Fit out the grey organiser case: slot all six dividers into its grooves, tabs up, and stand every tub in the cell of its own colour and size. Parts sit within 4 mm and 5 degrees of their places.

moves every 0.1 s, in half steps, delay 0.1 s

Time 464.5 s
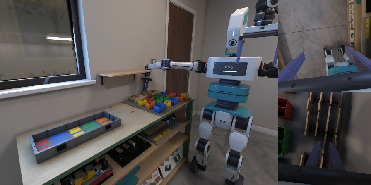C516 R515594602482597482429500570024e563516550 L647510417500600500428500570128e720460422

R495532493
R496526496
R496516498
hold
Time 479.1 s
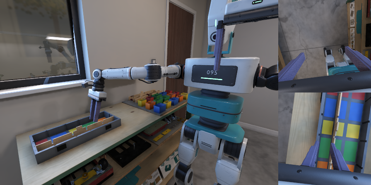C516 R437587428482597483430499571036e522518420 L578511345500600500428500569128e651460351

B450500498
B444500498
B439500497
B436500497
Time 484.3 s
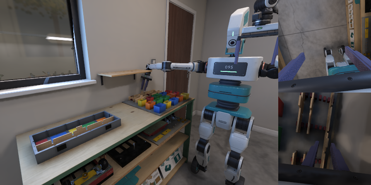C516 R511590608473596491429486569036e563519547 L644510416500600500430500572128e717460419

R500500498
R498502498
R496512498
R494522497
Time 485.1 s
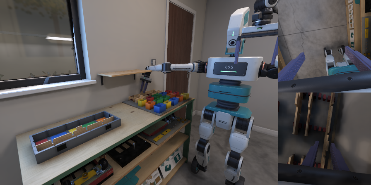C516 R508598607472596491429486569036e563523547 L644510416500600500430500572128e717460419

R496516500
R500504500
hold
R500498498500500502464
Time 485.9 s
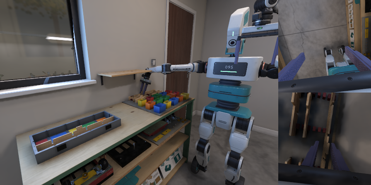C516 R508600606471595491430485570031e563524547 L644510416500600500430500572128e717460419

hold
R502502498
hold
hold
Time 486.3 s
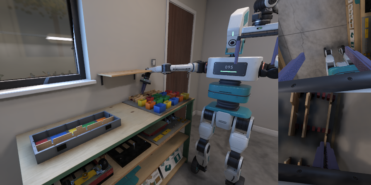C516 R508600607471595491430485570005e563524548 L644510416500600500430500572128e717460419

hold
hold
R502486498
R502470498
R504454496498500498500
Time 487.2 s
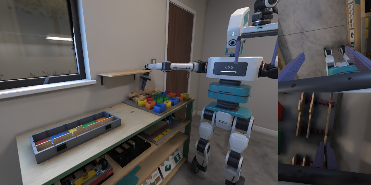C516 R511584604479597485429496570005e564516550 L644511416500600500430500572128e717460419

R533470477493500493500
R548486469
R563492458
R574494447
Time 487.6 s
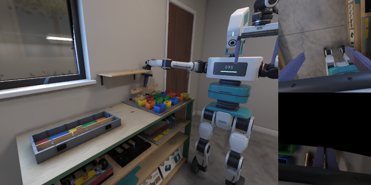C516 R519579598481597481429500571005e564513541 L643510416500600500430500572128e717460419

R579494438e517488417
R576496432
R570498427
R563500420
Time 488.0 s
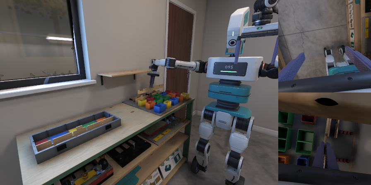C516 R536578584481596482429499571005e569512522 L644510416500600500430500572128e717460419

R553502413
R534504405
R514506401
R492508405
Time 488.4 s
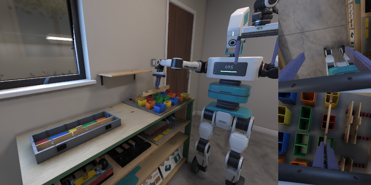C516 R545578565481597482429500571005e580513502 L644510416500600500430500572128e717460419

R477508415
R474506437
R478504459
R488502481
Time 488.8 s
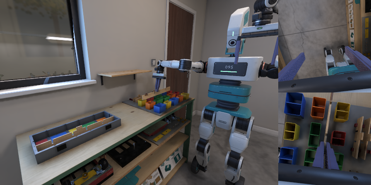C516 R540580547482597482429500570005e588515494 L644511416500600500430500572128e717460419

R497500494
hold
hold
B502500500
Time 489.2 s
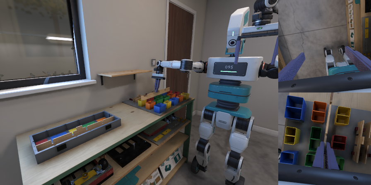C516 R540580547482597481429500570005e588515493 L644510416500600500430500572128e717460419

B508500500
B516500501
B525500501
B533500501
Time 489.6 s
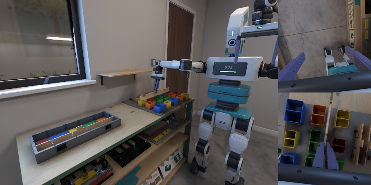C516 R534580541482597481429500570005e583515489 L638510410500600500430500572128e712460414

B540500502
B546500502
B552500502
B558500503
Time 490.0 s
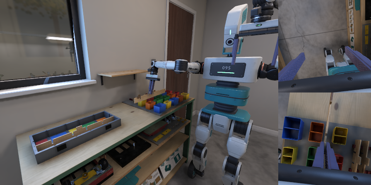C516 R518580525482597481428500570005e569515474 L623510395500600500430500571128e699460400

B562500503
B565500503
B567500503
B569501503
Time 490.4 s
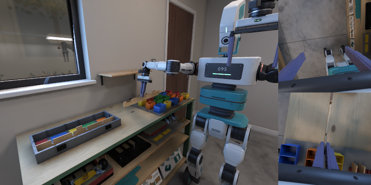C516 R497580502482597481428500569005e549515453 L603510373500600500429500570128e679460380

B569501503
B568500503
B566500503
B563500502
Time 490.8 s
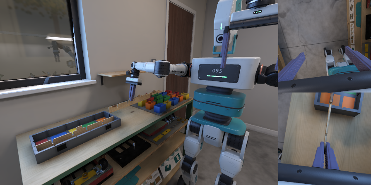C516 R476580479483597481427500568005e528515430 L583510351500600500428500570128e659460359

B560500502
B555500502
B549500502
B543500502
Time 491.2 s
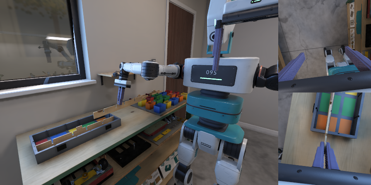C516 R461580463483597481427500568005e511515412 L569511336500600500428500569128e642460341

B536500502
B529500502
B521500501
B512500500
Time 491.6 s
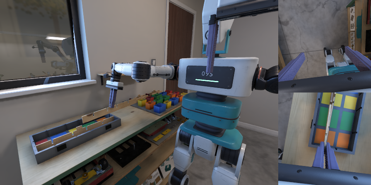C516 R451580452483597481426500568005e501515401 L559511325500600500428500569128e633460332

hold
hold
hold
hold
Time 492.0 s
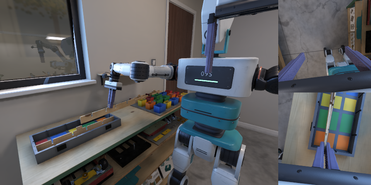C516 R451580453483597481426500568005e501515401 L559510326500600500428500569128e632460331

hold
hold
hold
R487498493
R470496483
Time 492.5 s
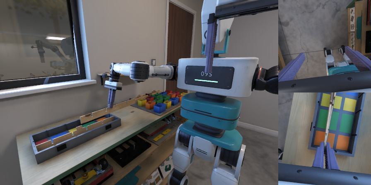C516 R450580452483597481426500568005e501515401 L559510325500600500428500569128e632460331

R451494471
R434492461500502502500
R422492456
R418494453500502502500
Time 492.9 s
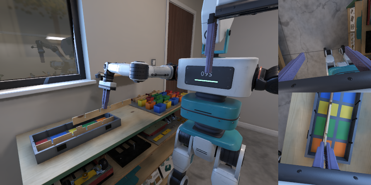C516 R436578444483597481427500568005e499515402 L559510325500600500428500569128e632460331

R417496451
R415500451500502502500e477496524
R415504451e473498529
R419504451498502502500
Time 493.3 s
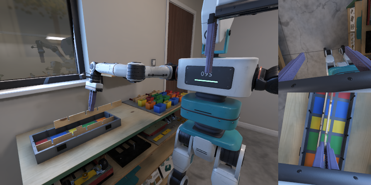C516 R417579433483597482428500569005e494516407 L559511325500600500428500569128e632460331

R430506458498502502500
R443508468
R460512478498502504500
R475518485
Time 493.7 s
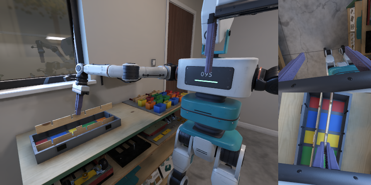C516 R405581426482597481429501570005e488518414 L559510325500600500428500569128e632460331

R489524493498500504500
R496528498
R498518500
hold
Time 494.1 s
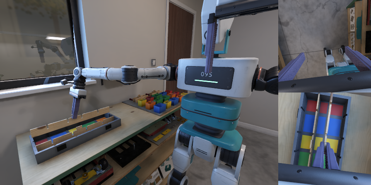C516 R403586424480596480429500570005e488521415 L559510325500600500428500569128e632460331

hold
hold
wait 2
R500502500500502502500
R500504500500504502500
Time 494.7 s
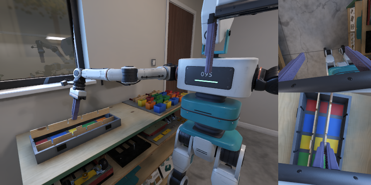C516 R403586424479596480429500571005e488521414 L559510325500600500428500569128e632460331

R500504500
R500504500500498500500
R500508500
R500510500
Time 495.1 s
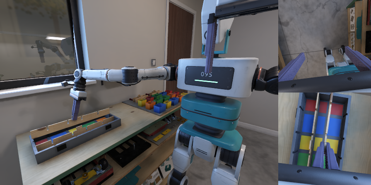C516 R403588424480596480429500571005e488522414 L559510325500600500428500569128e632460331

R500510500
R502508500
R504506502
R504504502
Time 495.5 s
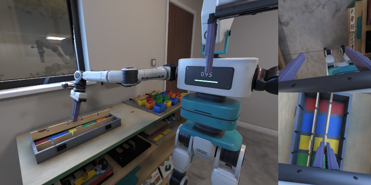C516 R403589425479596480429500571005e488523414 L559510325500600500428500569128e632460331

R502504502502500498500
R500506500
R500508500502500498500
R500508500502500498500
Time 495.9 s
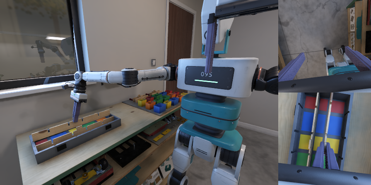C516 R403590425480596481429499571005e488524414 L559510325500600500428500569128e632460331

hold
R500502500
R500500500
hold
R500500500
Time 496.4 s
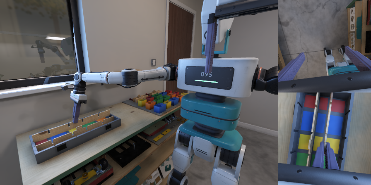C516 R403591425481596482429499571005e488524414 L559510325500600500428500569128e632460331

R498508500
R498516500
R500522500
R500526500
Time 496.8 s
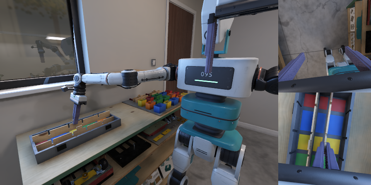C516 R403594425481596482429499571005e488526415 L559510325500600500428500569128e632460331

R500526500e496506504
R500524500
R500516500
R500512500
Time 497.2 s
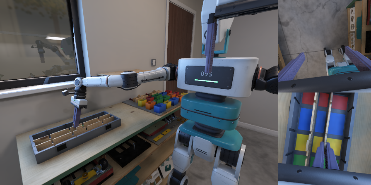C516 R403600425481596482429499571005e488528415 L559510325500600500428500569128e632460331

hold
hold
hold
R500502500500500500513
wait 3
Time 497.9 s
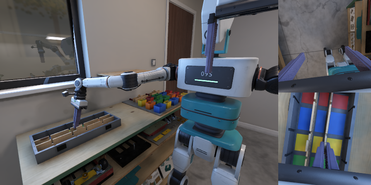C516 R403600425481597482429499571019e488528415 L559511325500600500428500569128e632460331

hold
hold
R502490500
R506474505
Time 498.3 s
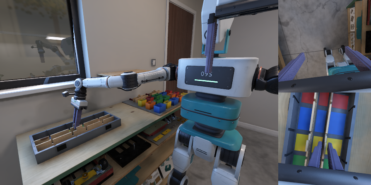C516 R404599425481597482429499570018e488528415 L559510325500600500428500569128e632460331

R511454511
R520440520500504500500
R537448532500508500500
R556470546500514500500
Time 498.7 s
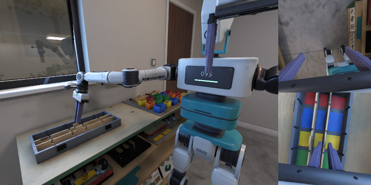C516 R408588429480596482431499573018e491522411 L559510325500600500428500569128e632460331

R568488557500520500528e530486465
R578494564498524500500e529484469
R581498569498524500500e527490473
R581498571500524498500e520498480
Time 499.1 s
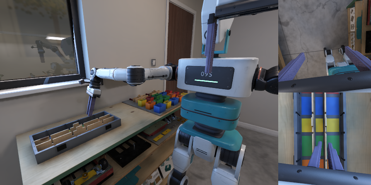C516 R427586445476596485446500584018e497520404 L559510325500600500428500569128e632460331

R579498571500524498500e513496487
R579500571500524498500e507494495
R579498573500524498500
R579500575500524500500
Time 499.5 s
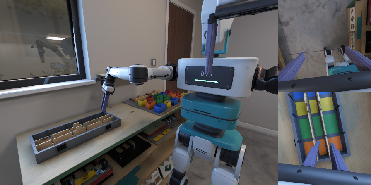C516 R444586461473596489463500593046e499518402 L559510325500600500428500569128e632460331

R579500575500524500500
R577500574500524498500
R575498574500522498500
R574498576502522500500
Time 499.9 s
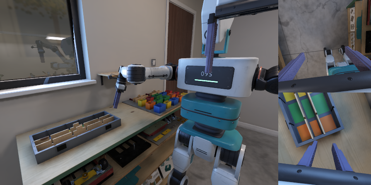C516 R459585475471596493478500597046e495518406 L559511325500600500428500569128e632460331

R576500576500524500500e461492546
R574500576500524500500e458488558
R572500576500522500500e454492570
R572500578500522500500
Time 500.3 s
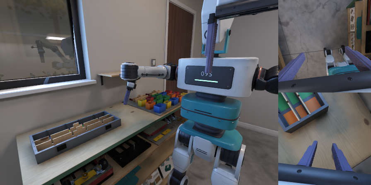C516 R476585492469595498495500600046e485516419 L559511325500600500428500569128e632460331

R572500578502522500500
R572500580502522500500
R572498580500522500500
R570500582500520500500
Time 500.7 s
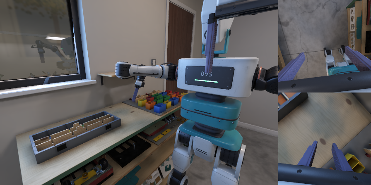C516 R494585512469595504514500599046e476516442 L559511325500600500428500569128e632460331

R568500584500520500500
R566500583500520500500
R566502583502520498500
R565502585502520500500
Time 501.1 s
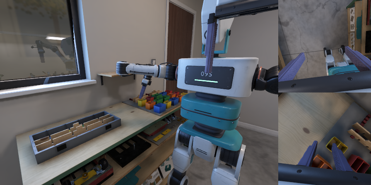C516 R507585528470595508527500596046e475516469 L559510325500600500428500569128e632460331

R563500587502520500500
R561500589502520500500
R557500590502518500500
R557500592502518500500
